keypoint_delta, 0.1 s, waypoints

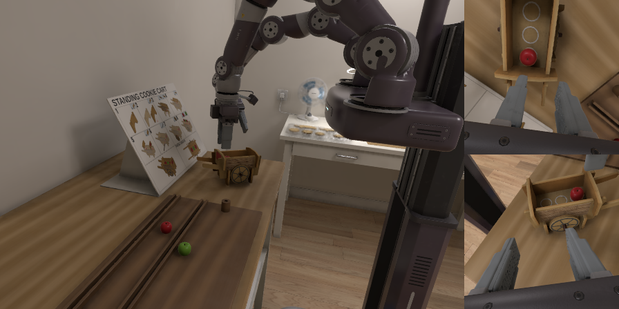R 34 294 1105, 28 65 -71, -93 0 -37, 60. L -5 294 936, -1 100 1, 28 1 -96, 37. Base. Camera 432, 2 33 94, 100 -7 0

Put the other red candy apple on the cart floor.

R500500499500500501501500500 L466478414496500490511501506 B500500500
